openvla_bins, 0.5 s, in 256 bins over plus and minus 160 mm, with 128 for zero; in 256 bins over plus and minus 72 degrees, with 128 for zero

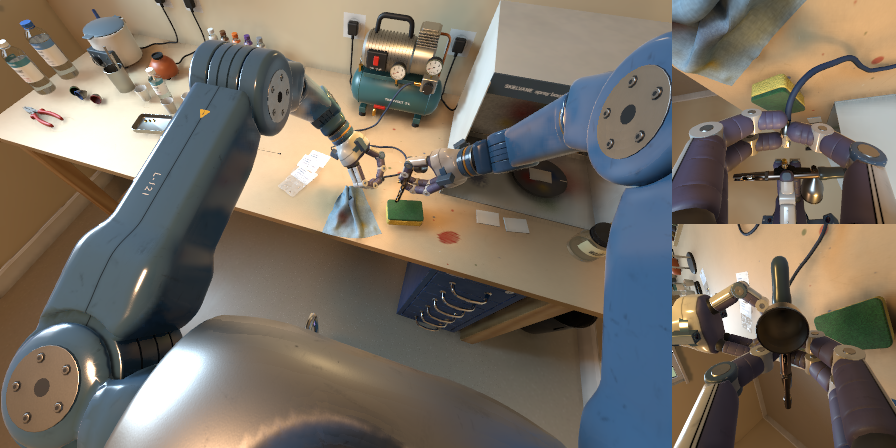R 170 -108 681, -58 8 81, 67 62 41, 1, tips 0 -8 145, 12 10 145, -12 10 146. L 113 -111 742, 63 65 43, 55 -76 35, 2, tips 0 12 130, 12 -5 131, -12 -9 131. Camera 676, -1 -51 -86

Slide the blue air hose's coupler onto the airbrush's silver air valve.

128 128 128 128 128 128 0 128 128 128 128 128 128 128 128 128 148 141 116 115 120 117 0 128 128 128 128 128 128 128 128 128
